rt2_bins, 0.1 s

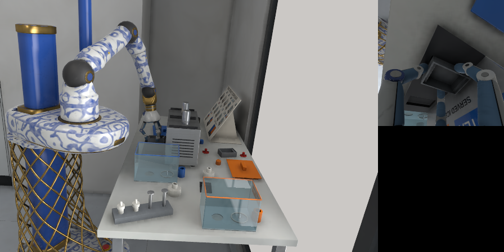R 105 455 766, 19 -1 -98, 85 50 16, 60, tips 0 -37 146, 32 20 146, -34 20 146. Base. Camera 930 -784 1349, -42 85 -32, 88 47 9

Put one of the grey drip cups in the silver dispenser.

0 128 128 128 129 130 128 173 128 128 128 128 128 128 128 128 128 128 128 128
